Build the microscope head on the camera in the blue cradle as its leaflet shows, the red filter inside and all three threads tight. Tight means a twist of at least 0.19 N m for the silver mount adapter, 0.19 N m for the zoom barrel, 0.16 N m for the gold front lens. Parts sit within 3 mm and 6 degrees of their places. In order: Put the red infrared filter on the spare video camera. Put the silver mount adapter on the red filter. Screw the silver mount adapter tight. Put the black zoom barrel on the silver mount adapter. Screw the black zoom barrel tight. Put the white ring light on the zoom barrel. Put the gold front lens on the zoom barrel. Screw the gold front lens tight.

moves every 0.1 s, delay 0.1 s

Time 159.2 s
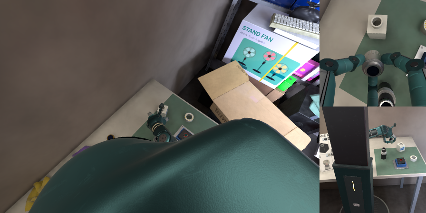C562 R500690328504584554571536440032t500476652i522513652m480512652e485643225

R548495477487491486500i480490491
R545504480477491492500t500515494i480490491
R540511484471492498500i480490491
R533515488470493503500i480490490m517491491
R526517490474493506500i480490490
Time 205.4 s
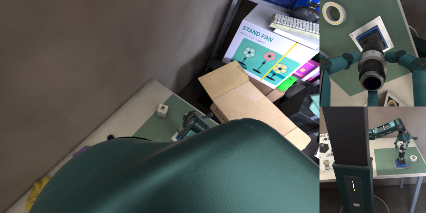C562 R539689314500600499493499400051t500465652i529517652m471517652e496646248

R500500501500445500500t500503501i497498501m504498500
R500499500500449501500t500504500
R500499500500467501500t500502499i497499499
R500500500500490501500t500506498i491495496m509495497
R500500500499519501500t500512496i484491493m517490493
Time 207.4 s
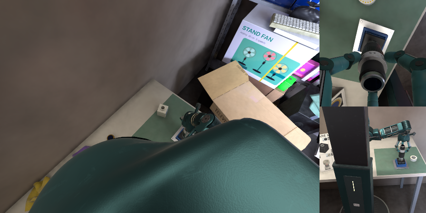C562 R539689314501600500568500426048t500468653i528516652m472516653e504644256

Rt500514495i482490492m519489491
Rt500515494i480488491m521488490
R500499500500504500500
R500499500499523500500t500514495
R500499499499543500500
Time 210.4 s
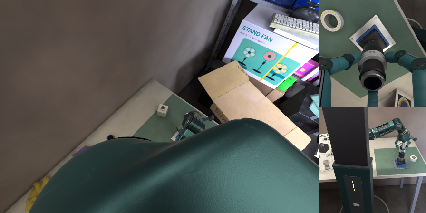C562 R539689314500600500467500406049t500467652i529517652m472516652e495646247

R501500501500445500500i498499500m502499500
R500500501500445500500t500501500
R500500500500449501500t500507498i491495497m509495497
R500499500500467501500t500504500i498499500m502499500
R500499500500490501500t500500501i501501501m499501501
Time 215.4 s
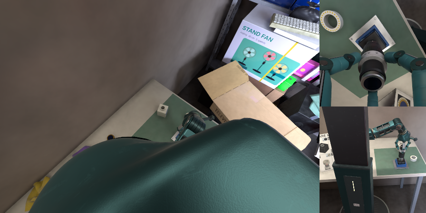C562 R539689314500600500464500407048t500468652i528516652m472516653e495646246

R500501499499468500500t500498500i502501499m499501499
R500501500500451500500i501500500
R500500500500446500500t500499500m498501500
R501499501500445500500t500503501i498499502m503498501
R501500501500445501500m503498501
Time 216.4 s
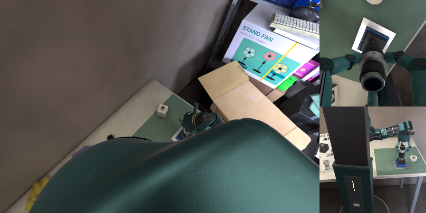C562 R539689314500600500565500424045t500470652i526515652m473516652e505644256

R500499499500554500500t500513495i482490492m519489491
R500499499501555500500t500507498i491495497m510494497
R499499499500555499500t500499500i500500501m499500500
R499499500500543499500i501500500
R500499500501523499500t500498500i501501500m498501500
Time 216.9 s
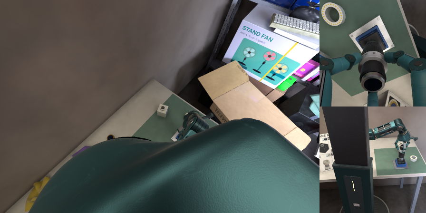C562 R539689314499600499473499404047t500469652i527516653m472516653e495646247

R500500499500495500500t500498500i501501499m498501500
R499501499499467500500t500497500i502501500m498501500
R500500500500451500500i502501500m498501500
R501500501501445500500
R501500501501444500500t500503501i497498500m504498500
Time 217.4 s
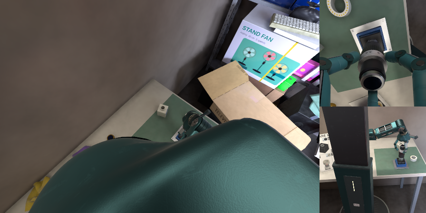C562 R539689314500600500514500401053t500465652i530517652m470518653e497645248

R500500500500444500500
R500499500500457500500t500504500
R500499501500479501500t500504498i494497498m505497498
Rt500510497i486492495m513492495
Rt500514495i480489491m520488491
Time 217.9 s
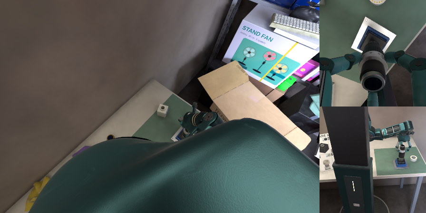C562 R539689314500600500575500434046t500469652i527516652m473516652e506644256

Rt500514495i480488491m521488491
R500499500499512500500t500513495m519489491
R500500499499533500500t500511496i483490493m517490493
R500500499500549500500t500510496i484491493m516491493
R499499499500554499500
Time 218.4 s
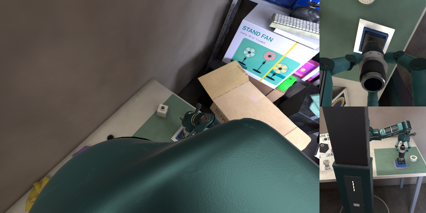C562 R539689314500600499550500413044t500470652i526515652m474515652e503644254

R499500499500555499500t500505498i492496497m508495497
R500500499500555499500t500501500i499500500m501500500
R500499500501543500500t500499500i501500500m499500500
R500500500501522499500t500499500i501501500m499501500
R499500499500495499500t500498500i501501500m499501500
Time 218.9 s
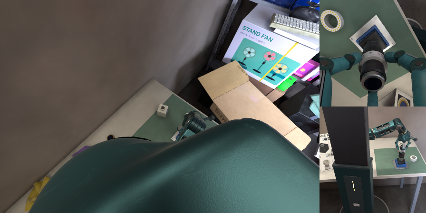C562 R539689314499600500464500407047t500469652i528516652m472516653e495646246

R499500499499468500500t500497500i502501500m498501500
R500500500499452500500t500497500i502501500m498501500
R501500500500446500500
R501500501501445500500t500503501i496498500m504498500
R501500501500445501500
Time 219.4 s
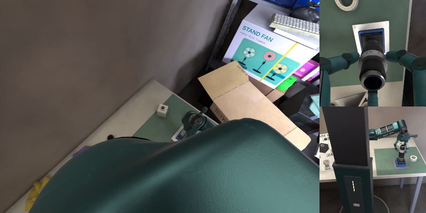C562 R539689314501600500533499406053t500465652i530517652m470517653e499645250

R500500500500457501500t500504500
R500499500500477501500t500503498i495497498m506497498
R500500500499505500500t500509497i487493495m513492495
R500500500499532500500t500513495i482490492m518490492
R500499500500549500500t500514495i481489492m519489491
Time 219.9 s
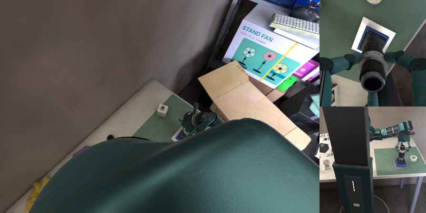C562 R539689314500600499565499424045t500469652i527515652m474515652e505644256

R500499500500555500500m519489491
R500499499500555500500t500507498i490494496m510494496
R500499499500555499500t500499500i500500501m500500501
R500499500501543499500t500499500i501501500m499501500
R499499500501522499500t500498500i501501500m499501500
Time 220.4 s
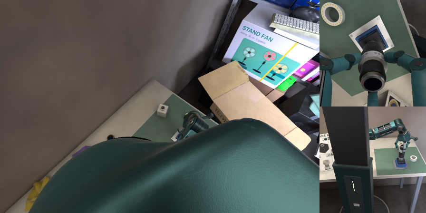C562 R539689314499600499473499404047t500468652i528516653m473516653e495646247

R499500500500495499500t500498500i502501499m499501499
R500501500499468500500t500498500i502501500m498501500
R501500500500451500500t500498500i502501500
R501500500501446500500m498501500
R501500500500445500500t500504501i496498500m503498500
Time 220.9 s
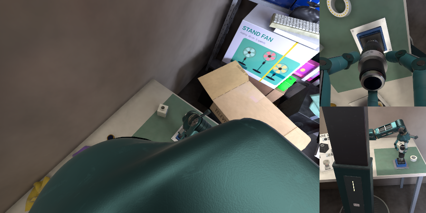C562 R539689314500600500513500401052t500465652i530517652m471517653e497645248

R500500501500445500500t500504501
R500499501500457501500t500504500
R500499500500477501500t500504498i495497498m506497498
R500500500500505500500t500509496i487493495m513492494
R500500500499533500500t500513495i482490492m519489492
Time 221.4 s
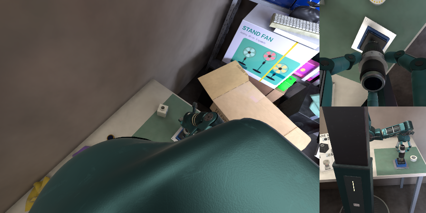C562 R539689314500600500575500433047t500469652i528516652m473516653e506644256

R500499499499549500500t500514495i481489492m519489491
R500499499500554500500t500514495i481489492m520489491
R500499500501555500500t500507498i490494497m510494497
R500499500500555499500t500499500i501500500m499500500
R500499500500543499500
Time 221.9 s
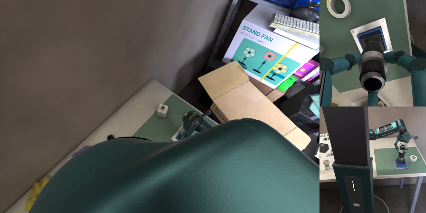C562 R539689314499600499491499400045t500469652i527515652m474515652e497645248

R500499500501522499500t500499500i501501500m499501500
R499500500500495500500t500498500i502501500m499501500
R500501499500468500500t500498500i502501500m498501500
R501500500500451500500t500498500i502501500
R500500500500445500500m498501500
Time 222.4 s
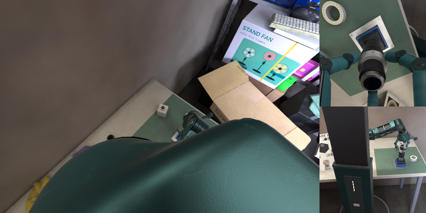C562 R539689314500600500493500400051t500466652i530517652m471517652e495646247

R500500501500444500500t500504500i496498500m503498500
R501500501500444500500i496498500
R501499500500457501500
R500499500500479501500t500503499i495497498m506497498
Rt500510496i488493495m514492494
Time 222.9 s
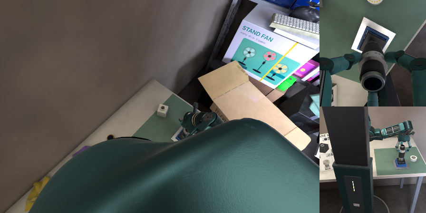C562 R539689314500600500574500433047t500468652i528516652m472516653e505644256

Rt500516494i481489491m521488490
R500499500500500500500i481489492
R500499500
hold
R500499500500512500500
R500499500500534500500
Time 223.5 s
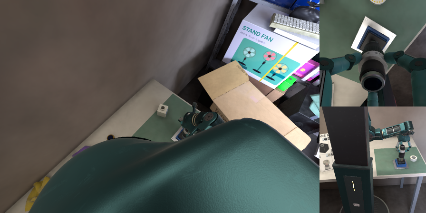C562 R539689314500600500575500434044t500470651i526515651m474515652e506644257

R500499500500549500500
R499500499500554500500
R499500499500555500500t500507498i491494497m510494497
R500499499500555500500t500501500i499500500m501500500
R500499500500543499500t500499500i501500500m499500500
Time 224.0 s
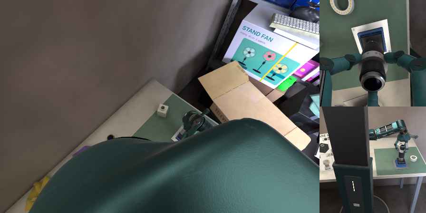C562 R539689314500600500511500401044t500470652i526515651m474515652e497645248

R500500500500522499500t500499500i501501500m499501500
R499500500500495500500t500498500i501501500m499501500
R499500499500468500500t500498500i502501500m498501500
R500500500500451500500m499501499
R501500501500446500500
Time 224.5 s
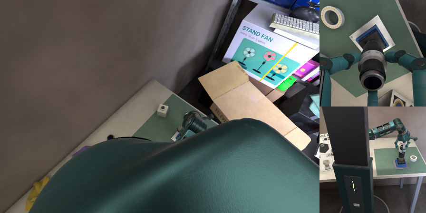C562 R539689314500600500483500402050t500466652i529517652m471517653e495646247

R501500501500445500500t500501500i499500500m501500500
R501500500500445500500t500504499i494497499m506497499
R500500500500457501500t500501501i499499501m500500501
R500500500500477501500t500501500i498499500m502499500
R500500500499504501500t500507498i491495497m509495497
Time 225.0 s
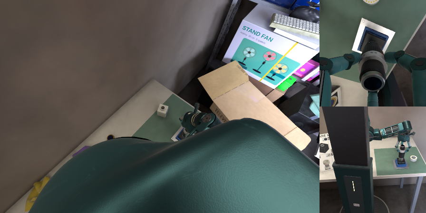C562 R539689314501600500570500429048t500468652i528516652m472516652e505644256

R500500500499532500500t500513495i483490492m517490492
R499500500500549500500t500515494i482489491m520489491
R499499499500555500500t500514495i483490492
R499499499500555500500t500507498i491495497m509495497
R499499500500555499500t500499500i500500501m499500500
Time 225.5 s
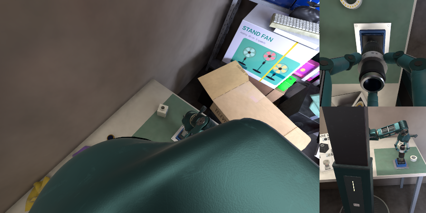C562 R539689314500600499532500405044t500469651i526515651m474515651e499645250

R500499500501543499500t500499500i501501500m499501500
R500499500501523499500t500498500i501501500m498501500
R499500500500496499500t500498500i501501499m498501500
R499500500499468500500t500498500i501501500
R501500500499451500500
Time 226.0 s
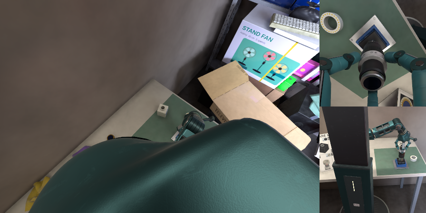C562 R539689314500600500468500405050t500466652i528516652m471517652e494646246

R501500501500446500500
R501500501501445500500t500503501i501501501m503498501
R501500500501445501500
R500500500500457501500t500504500
R500500500500478500500t500503499i494496498m505497498
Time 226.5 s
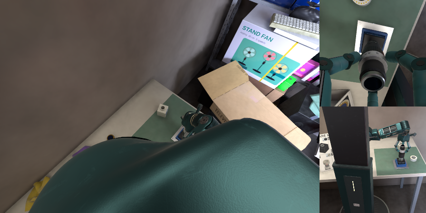C562 R539689314500600500560500420050t500467652i530517653m472516653e503644254

R500500500499505500500t500509497i485492495m513492495
R500500500499532500500t500515495i479488492m520488491
R500499500500549500500t500515494i481489492m521488490
R500499499500554500500
R500499499500555500500t500507498i491495497m510494496
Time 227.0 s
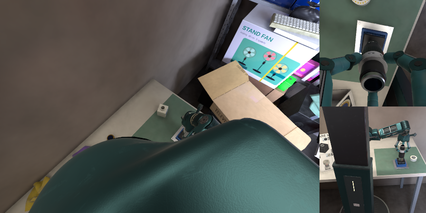C562 R539689314500600499541499409044t500470652i526515652m473515652e501645252

R499499500500555500500t500500501i500500501m500500501
R499499500501544499500t500499500i501500500m499501500
R500499500501523499500t500499500i501501500m499501500
R500500500500495499500t500498499i501501499m498501499
R500500500499467500500t500497500i502501500m498501500
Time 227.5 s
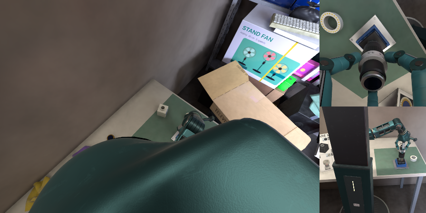C562 R539689314500600500464500407048t500468652i528516652m472516653e494646246

R500501500500451500500i502501500m498501500
R501500500501445500500
R501500500500444500500t500504500i497498500m504498500
R501499500500444500500
R500499500500457501500t500501500i499500500m502499500
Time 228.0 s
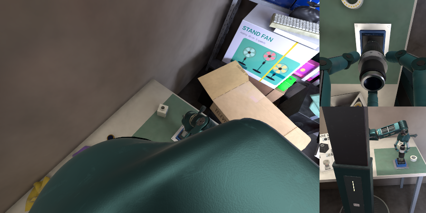C562 R539689314501600500544500410051t500466652i529517652m470517653e501645252

R500500501500479501500t500504499i494496498m507496498
R500500500t500511497i486492495m515491494
Rt500516494i480488491m521488490
hold
R500500500499512500500t500513495i483490493m518490492
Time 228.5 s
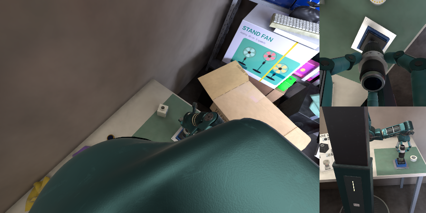C562 R539689314500600501575500434044t500470652i526515652m473515652e506644257

R500500500499533500500t500512495
R500500499500549500500i484491493
R499500499500554500500i483491493
R499500499500555499500t500506498i491495497m509495497
R499500499500555499500t500501500i499500500m500500501
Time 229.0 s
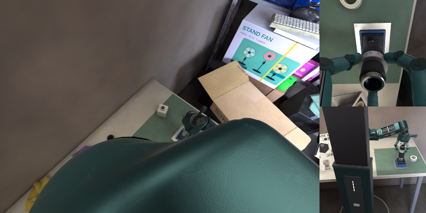C562 R539689314499600499522500402044t500470651i526515652m474515652e499645250

R500499500501543499500t500499500i501500500m499500500
R500500500501522500500t500499500i501501500m499501500
R499500500500495500500t500498500i501501500m499501499
R499500500499468500500t500498500i502501500m498501500
R500500500499451500500t500498500i502501500m498501500
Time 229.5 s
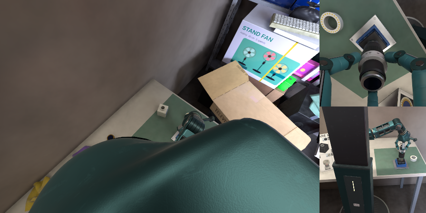C562 R539689314500600500468500405049t500467652i528516652m472516653e495646246

R501500500500446500500
R501500500501445500500t500504501m503498500
R501500500501445500500t500504501m504498500
R501500501500457500500t500501500m501500500
R500500501499478501500t500503499i494496499m505497498
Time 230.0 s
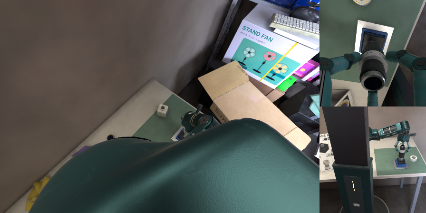C562 R539689314501600500560500420049t500468653i530517652m472516653e503644254

R500500500499505501500t500509496i486492495m514492494
R500500499500533500500t500515494i480488492m521488491
R500499499500550500500t500515494m521488491
R500499499500555500500t500514495
R499499500500556500500t500507498i491495497m510494496
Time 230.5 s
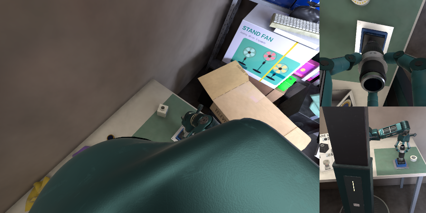C562 R539689314500600499540500409044t500470651i526515651m474515652e501645252

R499499500500556499500t500499500i500500501m499500500
R500499500501544499500i501500500
R500499500501522499500t500498500i501500500m498501500
Rt500498500i501501499m498501500
Rt500498500m498501500
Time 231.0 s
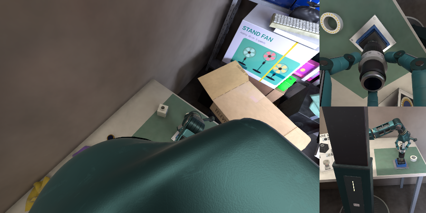C562 R539689314500600500462500408048t500468652i528516652m472516652e494646246

hold
Rt500499500i501501500m498501500
Rt500499500i502501501
R499501499t500498500i502501501
Ri502501501
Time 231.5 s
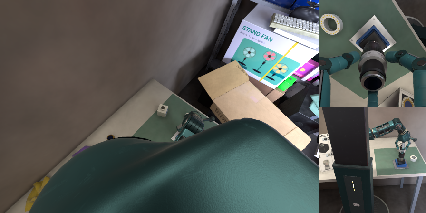C562 R539689314500600500461500408053t500465652i529517652m469518652e494646246

hold
hold
R500500500500478500500
R500500500500455500500
R501500500500446500500
R501500500500445500500t500502500i498499500m502499500
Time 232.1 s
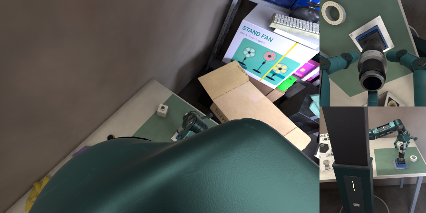C562 R539689314500600500493500400055t500464652i531518652m469518652e496646247

R501500501500445500500t500507500i496497500m504498500
R501500501500449501500t500509500
R501499500500467501500t500504500i496497500m504498500
R500499500499490501500t500498500i499499500m500500501
R500500499499519500500t500505498i493496497m508495497
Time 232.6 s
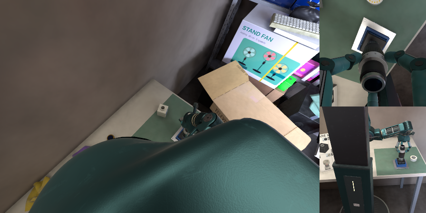C562 R539689314500600501573500432047t500470652i528516653m471517653e505644256

R500500499500543500500t500512496i485492494m516491493
R499500499500553500500t500517494i480488491m522487490
R499500499500555500500t500517494i480488491m519489492
R500500500500556499500m517490493
R500500500500553499500
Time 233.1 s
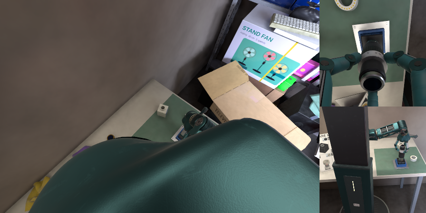C562 R539690314500600499523499403044t500469652i526515652m475515651e498645249

R501499500501535499500i480488491
R500500499501515500500
R499500499500505500500
hold
hold
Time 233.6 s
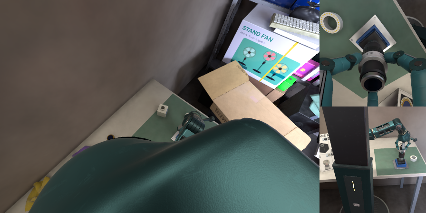C562 R539689314499600500463500407044t500470652i527515652m474515652e494646246

Rt500512496i484490494m514492495
Rt500504499i494497499m505497499
Rt500499500i501500500m499500500
Rt500499500m499501500
Rt500499500i501501500m498501500
Rt500499500i502501500m498501500
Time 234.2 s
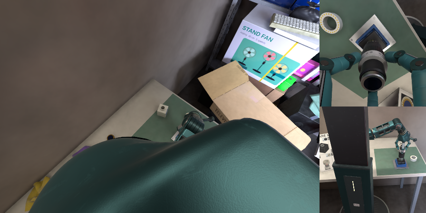C562 R539689314500600500462500407048t500468653i528516653m473516652e494646246

Rt500495500i504503500m495503500
Rt500494500
Rt500496500
hold
hold
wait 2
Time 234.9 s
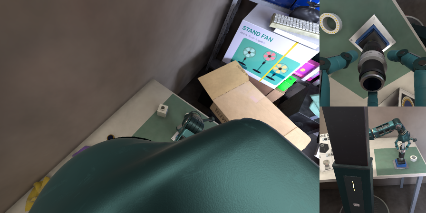C562 R539689314500600500462500408059t500462653i533519653m468519652e494646246

R500486500500497500500t500498500i502501500m497501500
R501471501501493499500t500492500i507504500m493504500
R503456506503489497500t500492500i508504500m492504500
R506450513506488496500t500494500
R513459529513489491500
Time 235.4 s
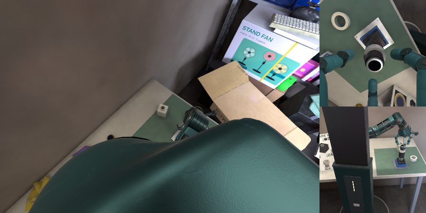C562 R540675316503600504473504404073t500455653i539522653m461522652e496645248

R519477544518491487500
R520501551517492488500
R518520551512492491500
R514539543503493497500
R509552533496494501500
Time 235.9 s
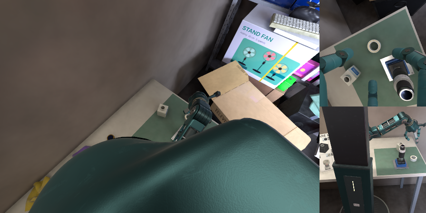C562 R550672340517594529492530405077t500453653i540523653m460523652e501645255

R503560521489494505500
R499562512484495508500
R497557505484496509500
R496548501487496507500
R496536499491497505500
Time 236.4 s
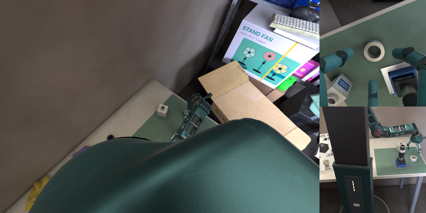C562 R550703348504600506499506400077t500453653i540523653m460523652e510640270

R498523498495498503500
R499511499
R500503499
hold
hold
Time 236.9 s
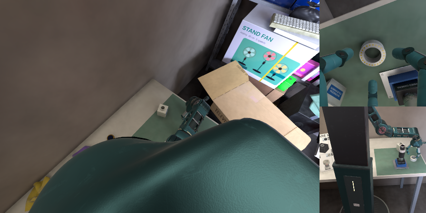C562 R549712347500600500502500400077t500453653i540523653m460523652e515636277

R500515500
R500528501t500501500i499500500
R500526501t500504499i495497499m505497499
R501516500t500502500i498499500m502499500
R500509499t500502500i498499500m502499500
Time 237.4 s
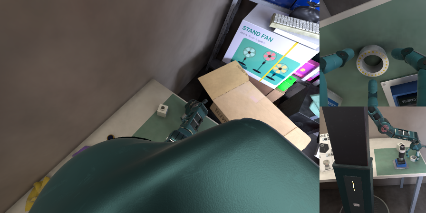C562 R549721347500600500502500400072t500456652i538522652m462522652e517634280

R499506499t500506499i494496499m506497499
Rt500501500i498499500m502499500
Rt500505499i493496499m507496499
Rt500498501i502501501m498501501
Rt500501501i499499501m501500501
